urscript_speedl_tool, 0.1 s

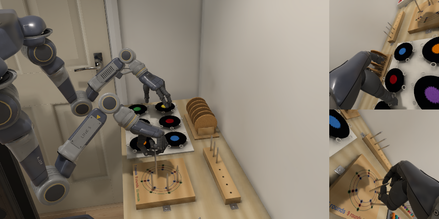R -42 593 705, 16 92 -35, 98 -10 19, 0, tips 18 36 106, 19 53 108, 7 44 67, -10 41 59, -22 40 54. L -48 574 1044, 19 98 2, -79 14 59, 96, tips 15 12 123, 23 -106 124, 6 -106 125, -10 -40 66, -21 -39 60. Base. Camera 704, -1 50 86, 100 3 0

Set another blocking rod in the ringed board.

speedl(in_tool([0.006, -0.098, -0.013, 0.07, -0.21, -0.05]), a=5) # right
rq_move(255) # right
set_thumb([0.000, 0.000, 0.000]) # right
set_index([0.000, 0.000, 0.000]) # right
set_middle([0.000, 0.000, 0.000]) # right
set_ring([0.000, 0.000, 0.000]) # right
set_little([0.000, 0.000, 0.000]) # right
speedl(in_tool([0.000, 0.000, 0.000, 0.00, 0.00, 0.00]), a=5) # left
rq_move(0) # left
set_thumb([0.000, 0.000, 0.000]) # left
set_index([0.000, 0.000, 0.000]) # left
set_middle([0.000, 0.000, 0.000]) # left
set_ring([0.000, 0.000, 0.000]) # left
set_little([0.000, 0.000, 0.000]) # left
set_base([0.000, 0.000, 0.00])
